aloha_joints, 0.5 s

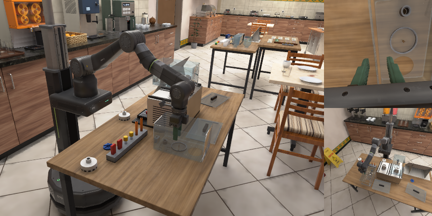R joints 8 70 39 0 71 -10, 754 -170 119, 0 0 -100, -3 100 0, 34. Torso joints 455. Base. Camera 1094 -1104 714, -38 83 -42, 90 43 4
[0.148, 1.219, 0.688, -0.002, 1.236, -0.173, 0.31, 0.455, 0.000, 0.000, 0.000]

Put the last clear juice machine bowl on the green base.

[0.148, 1.208, 0.687, -0.002, 1.248, -0.173, 0.00, 0.455, 0.000, 0.000, 0.000]
